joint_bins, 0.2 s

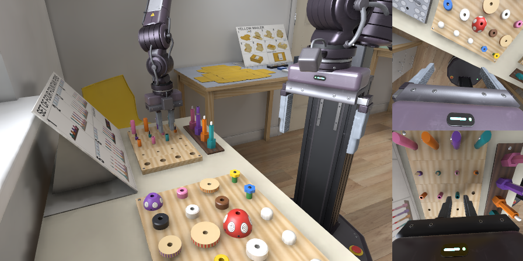R joints 68 52 -122 83 -39 -8 -132, 395 -346 786, -1 0 -100, -95 30 1, 27. L joints -4 -6 -4 106 -26 -104 29, 420 143 927, 0 0 -100, 0 -100 0, 110. Torso joints 875. Camera 856 304 1133, -61 -67 -42, -73 69 -3

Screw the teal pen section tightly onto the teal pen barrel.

125 111 109 111 147 136 55 63 128 128 128 128 128 128 128 255 128
